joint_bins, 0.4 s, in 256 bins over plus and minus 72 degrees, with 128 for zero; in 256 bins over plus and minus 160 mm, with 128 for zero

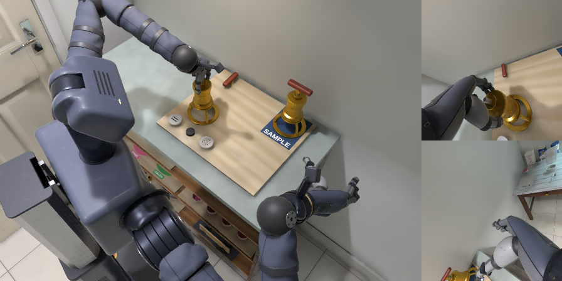R joints 12 71 29 142 -120 86 -50, 456 -331 352, 75 56 -36, 51 -83 -22, 96, tips 15 -12 123, 21 106 124, 4 106 125, -13 107 122, -28 104 102. L joints 128 45 -125 125 73 -83 113, 489 229 171, 0 0 -100, -81 -59 0, 61, tips 14 -9 125, 24 -85 126, 6 -85 125, -10 -40 61, -21 -39 55. Torso joints 670. Base. Camera -1 -492 1030, 35 47 -81, 80 -60 0

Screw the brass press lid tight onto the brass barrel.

127 127 129 128 128 128 127 255 128 128 128 128 128 128 128 128 128 128 128 128 128 128 128 128 155 128 129 130 170 38 123 127 139 131 128 122 129 128 122 130 128 127 126 127 128 126 129 128 128 128
